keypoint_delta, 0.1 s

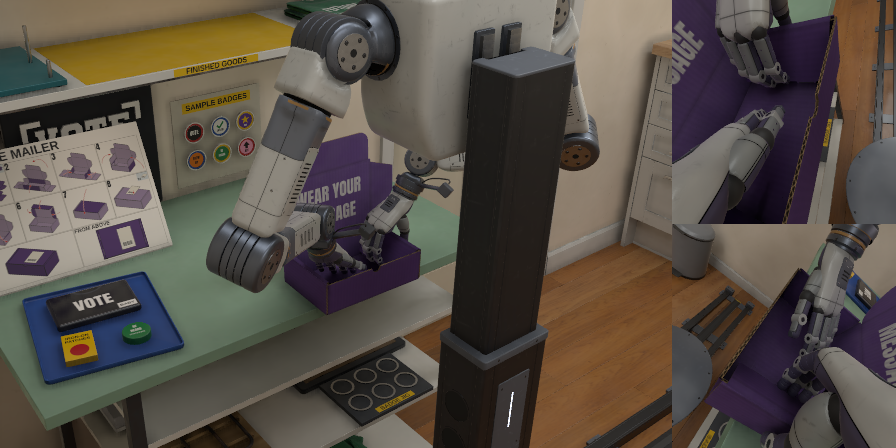R 123 911 1568, 5 100 3, -82 6 -56, 47, tips 15 15 125, 21 78 125, 4 78 126, -12 78 122, -28 80 109. L 12 935 1434, 9 97 -21, -21 -19 -96, 30, tips 55 -104 74, 26 -143 96, 5 -153 102, -18 -145 98, -40 -123 85. Base. Camera 1766, 0 47 88, 100 0 0

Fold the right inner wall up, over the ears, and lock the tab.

R499501501486501490518499512t501519497i500490499m500494499r500494500l500494500 L500513500500495496494496465t500500500i500500500m499524519r500500500l500501500 B500500500
